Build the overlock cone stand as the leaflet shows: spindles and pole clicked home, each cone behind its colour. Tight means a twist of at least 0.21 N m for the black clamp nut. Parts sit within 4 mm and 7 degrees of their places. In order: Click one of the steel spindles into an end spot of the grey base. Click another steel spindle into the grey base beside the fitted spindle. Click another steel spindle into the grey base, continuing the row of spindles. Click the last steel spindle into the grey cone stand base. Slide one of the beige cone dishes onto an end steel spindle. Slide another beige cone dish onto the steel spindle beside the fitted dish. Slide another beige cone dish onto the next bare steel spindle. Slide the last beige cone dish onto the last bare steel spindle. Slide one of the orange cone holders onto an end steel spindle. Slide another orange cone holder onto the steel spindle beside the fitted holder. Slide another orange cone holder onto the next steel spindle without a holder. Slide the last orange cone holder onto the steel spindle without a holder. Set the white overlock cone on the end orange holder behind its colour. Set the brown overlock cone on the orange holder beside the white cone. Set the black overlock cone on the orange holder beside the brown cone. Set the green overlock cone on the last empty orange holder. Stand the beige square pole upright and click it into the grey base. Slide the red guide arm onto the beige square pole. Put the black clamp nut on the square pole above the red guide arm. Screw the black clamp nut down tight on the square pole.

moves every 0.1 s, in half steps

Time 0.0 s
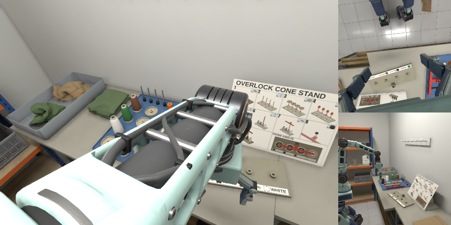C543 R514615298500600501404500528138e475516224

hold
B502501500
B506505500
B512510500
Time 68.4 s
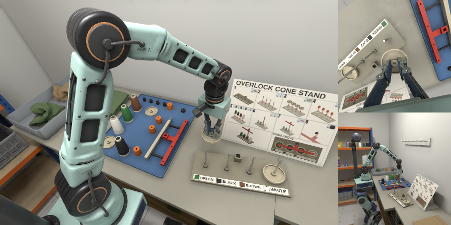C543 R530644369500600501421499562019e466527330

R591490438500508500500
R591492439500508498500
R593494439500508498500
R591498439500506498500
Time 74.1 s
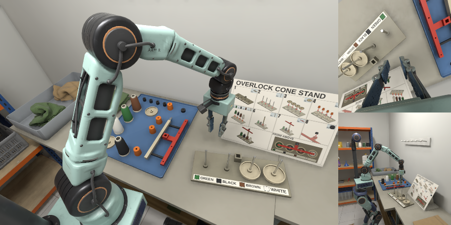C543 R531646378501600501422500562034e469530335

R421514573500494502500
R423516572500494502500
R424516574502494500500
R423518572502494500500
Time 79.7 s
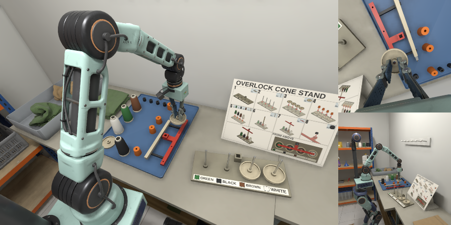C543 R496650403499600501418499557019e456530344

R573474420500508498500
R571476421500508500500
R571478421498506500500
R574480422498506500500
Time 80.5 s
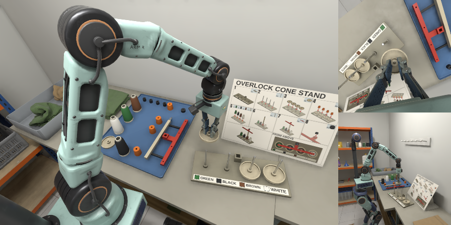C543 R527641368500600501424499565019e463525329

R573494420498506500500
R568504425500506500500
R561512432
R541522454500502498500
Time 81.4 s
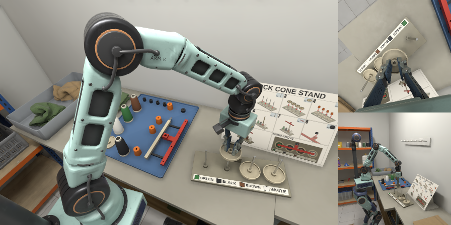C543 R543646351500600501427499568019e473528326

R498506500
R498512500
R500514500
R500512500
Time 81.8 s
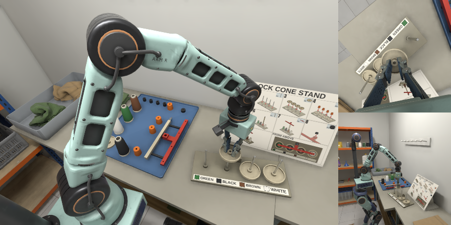C543 R543648351500600501427499568019e474529326

R500508500
hold
hold
hold
R500508500
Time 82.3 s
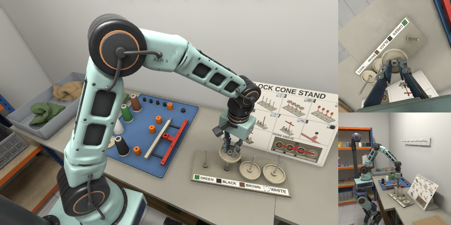C543 R543649351500600501427499568019e474529327

R500522500
R500542500
R500558502
R498574500
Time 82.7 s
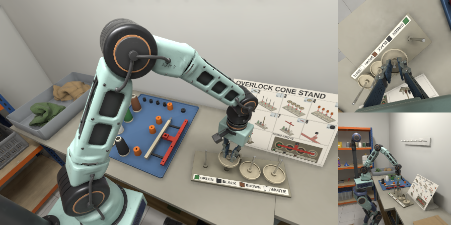C543 R543659351500600501427499568019e478532329

R500580500
R500568500
R500552500
R498534500
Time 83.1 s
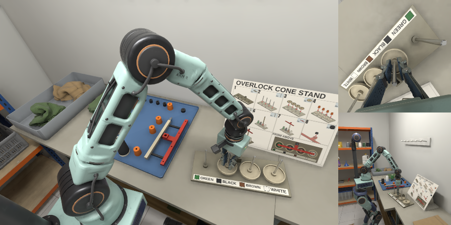C543 R543673351500600501427499568019e485539333

R500518500
R500506498
hold
R500502500
hold
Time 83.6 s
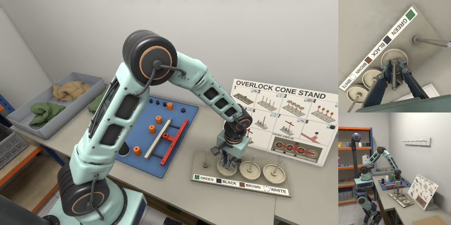C543 R543674351500600501427499568019e486540333

R500502500500500500512
hold
hold
hold
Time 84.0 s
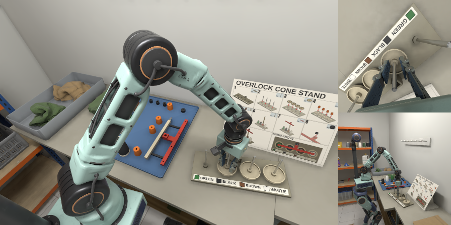C543 R543675351500600501427499568031e486540333

R500496500
R500484500
R500466500
R500438500
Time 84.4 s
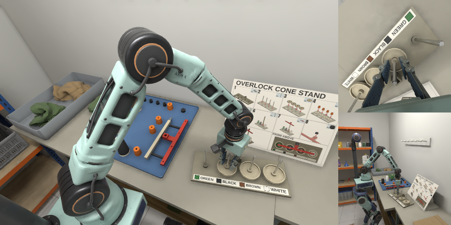C543 R543669351500600501427499568031e484538332

R502414502
R500404502
R496406501
R479424506
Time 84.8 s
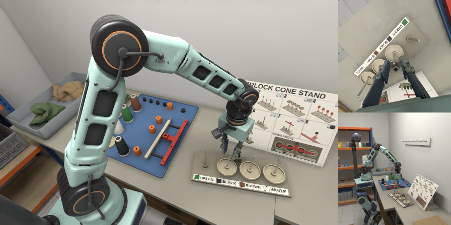C543 R542649351501600501427500568031e475530327

R458442513500498502500
R429462523498492502500
R408474530498488500503
R398482534500486500503
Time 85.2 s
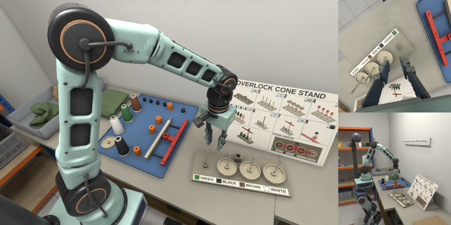C543 R525641357500600501422500563034e462523323

R396486532500484502500
R398490530500484502500
R396494534500484502500
R396498534500484502500
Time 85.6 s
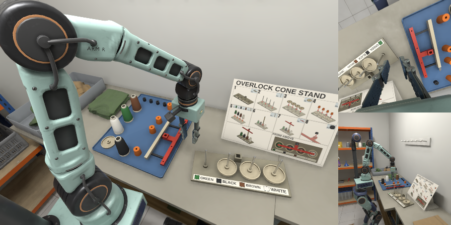C543 R502639364500600501415500553034e450518317

R398500532500486502500
R396500532500486502500
R394502535500484500500
R398504534500484500500
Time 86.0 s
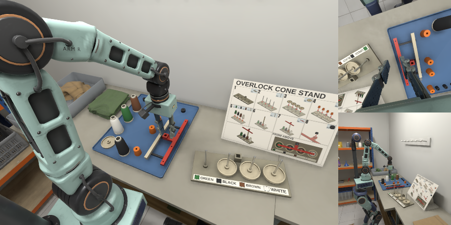C543 R480639371501600501410500543034e442517312

R398506534500484502500
R396510532500484502500
R398512532500484502500
R396514534500484502500
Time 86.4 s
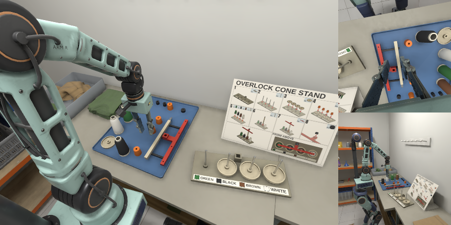C543 R457642379501600501405501532034e438516312

R398514534500484502500
R396518534500484502500
R396520534500484502500
R398524534500484502500
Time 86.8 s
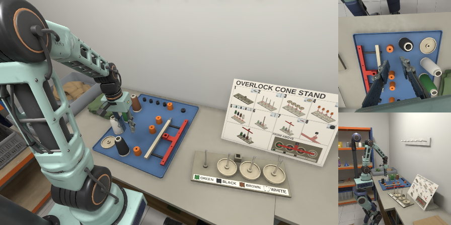C543 R434646386501600500402501520034e437518319

R400528534500484502500
R400534532500484502500
R402540533502484502500
R408548530502484502500
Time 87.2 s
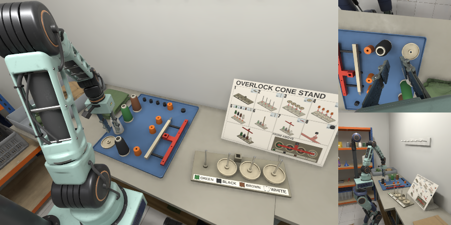C543 R413654393501600500400501508034e433521332

R415556527500484502500
R431568522500488502500
R448574517502492502500
R471560509
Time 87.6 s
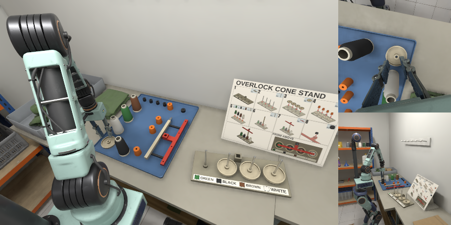C543 R398668398500600500400500500034e427530348

R489540504
R498520502
R502506500500500502500
hold
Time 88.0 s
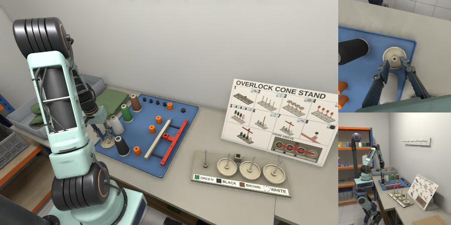C543 R398672398500600501400500500034e425532352

hold
R500506500
R500514500
R500526498
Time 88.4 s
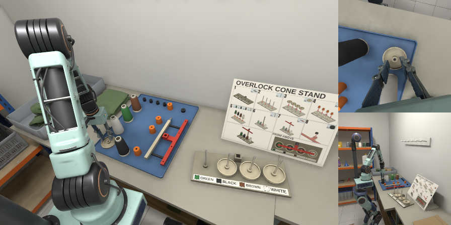C543 R398674398499600501400499500034e425533353

R500534498
R500530500
R500518502
R500508500
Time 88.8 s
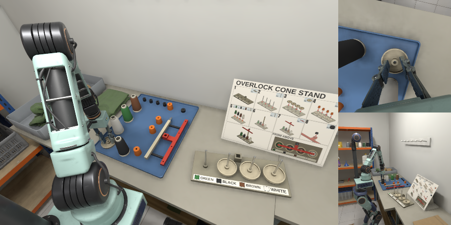C543 R398680398499600501400499500034e424536357

hold
hold
R500500500500500500466
hold
hold
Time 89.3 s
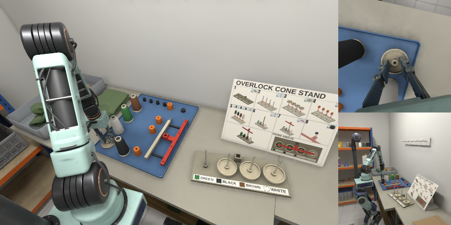C543 R398680398499600501400499500026e423536357

hold
hold
hold
hold
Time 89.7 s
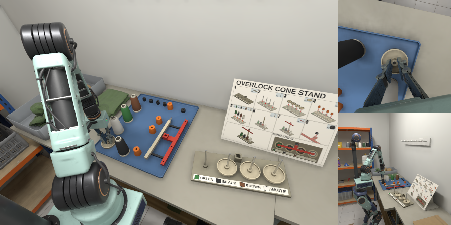C543 R398680398499600501400499500018e423536357

hold
R500484500
R500464500
R506438499500502500500
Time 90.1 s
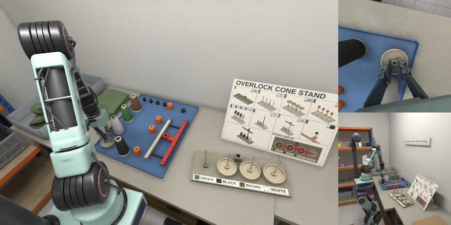C543 R398676398499600501400499500018e424534355

R513418496500506500500
R525404492500510500500
R536402488498512498500
R550408483498514500500
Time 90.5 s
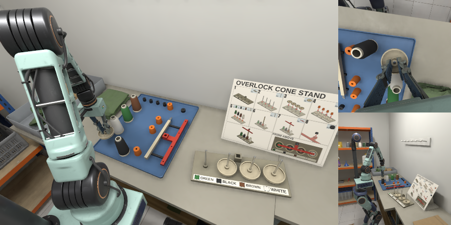C543 R403656396500600501400499506018e430524339

R563418479498516500500
R577430474498516498500
R586440471498516498500
R592452470500516498500
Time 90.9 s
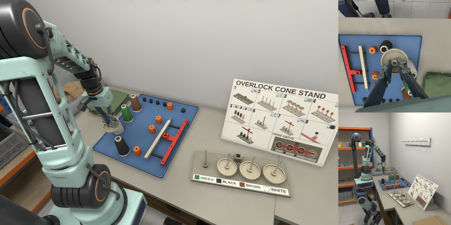C543 R419640391499600501402499518018e434518321

R598462467500516498500
R600470466498516498500
R600478468498516500500
R602484466500514500500
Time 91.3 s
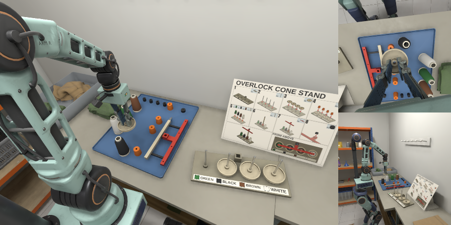C543 R441633383499600501405499530018e435516309

R602490466500514498500
R604494466499516496500
R604498466498516498500
R603502464498516498500
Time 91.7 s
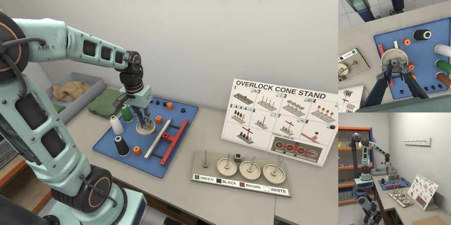C543 R463632376499600501409499541018e436516305

R602506466500516498500
R604510466500516498500
R604512466500514498500
R602516468500514498500
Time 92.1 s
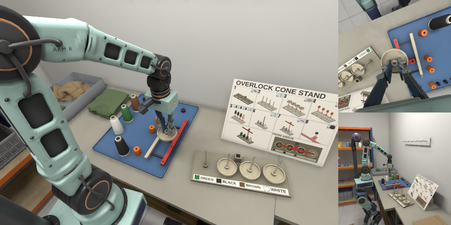C543 R486634368499600501414498551018e440516309

R602520466500516498500
R600524466500516498500
R598526469500514498500
R594530469500512498500
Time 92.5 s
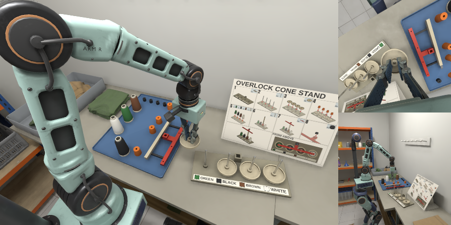C543 R508639360499600501420499561018e450519317

R581532474500508498500
R556530482
R527526491500502498500
R508514497
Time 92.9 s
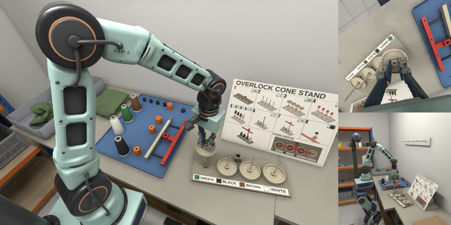C543 R521645356499600501423499564018e459522323

hold
hold
R500500500
R500502500
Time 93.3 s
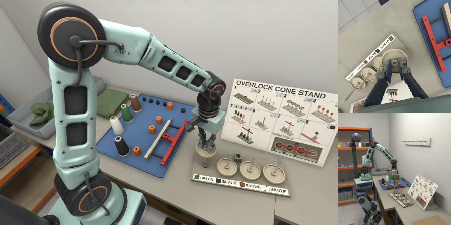C543 R521646356500600501423499564018e459522323

R500506502
R498510502
R498514500
R498514500
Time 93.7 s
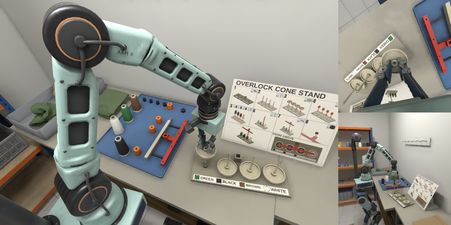C543 R521648356500600501423499564018e460523324

R500508500
hold
hold
R500510500
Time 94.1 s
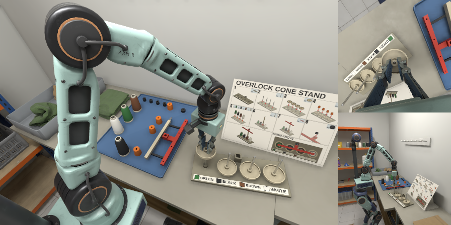C543 R521649356500600501423499564018e460523325

R500522500
R500544500
R500562500
R500576500
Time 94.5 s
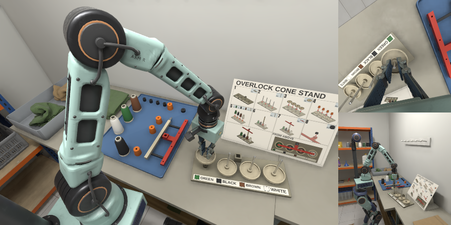C543 R521660356500600501423499564018e465526329

R500580500
R500568500
R498548500
R498528500
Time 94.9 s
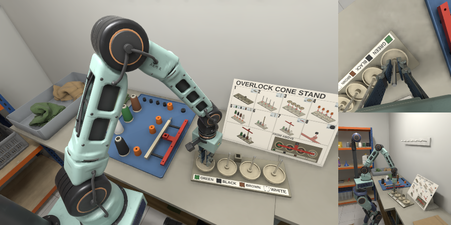C543 R521673356500600501423500564018e473532335

R498516500
hold
hold
hold
R500500500500500500513
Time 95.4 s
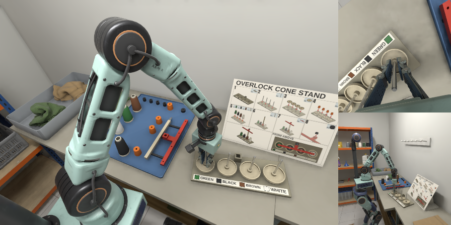C543 R521675356500600501423500564018e474533335

hold
R500500500
hold
R500492500
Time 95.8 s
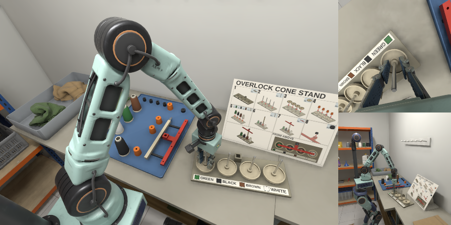C543 R520675356500600501423500564031e474533335

R500476500
R500450500
R500422500
R500406500
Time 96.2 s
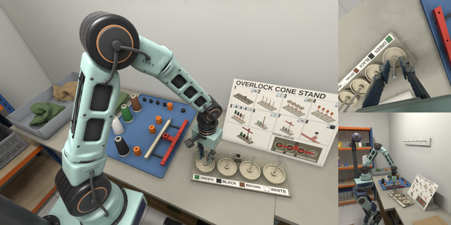C543 R521664356500600501423500564031e468528331

R500406500
R495422505
R483448517
R461472535498498500500
